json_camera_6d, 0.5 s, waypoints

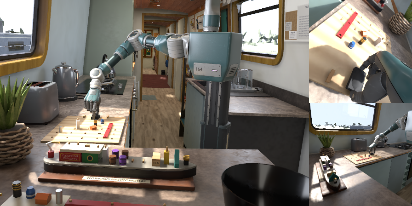R -313 64 1483, -3 98 19, -6 19 -98, 33, tips 15 14 124, 15 80 125, 6 44 71, -10 40 63, -21 40 57. Base. Camera 419, 4 -98 -21
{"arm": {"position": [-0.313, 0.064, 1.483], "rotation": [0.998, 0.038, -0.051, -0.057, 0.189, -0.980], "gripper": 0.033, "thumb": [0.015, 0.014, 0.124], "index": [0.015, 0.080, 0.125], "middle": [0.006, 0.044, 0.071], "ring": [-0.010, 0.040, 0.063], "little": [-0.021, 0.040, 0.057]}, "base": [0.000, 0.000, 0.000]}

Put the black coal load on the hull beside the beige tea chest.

{"arm": {"position": [-0.312, 0.050, 1.479], "rotation": [0.998, 0.038, -0.051, -0.057, 0.189, -0.980], "gripper": 0.018, "thumb": [0.015, 0.025, 0.123], "index": [0.016, 0.071, 0.124], "middle": [0.006, 0.044, 0.065], "ring": [-0.010, 0.041, 0.058], "little": [-0.021, 0.040, 0.053]}, "base": [0.000, 0.000, 0.001]}
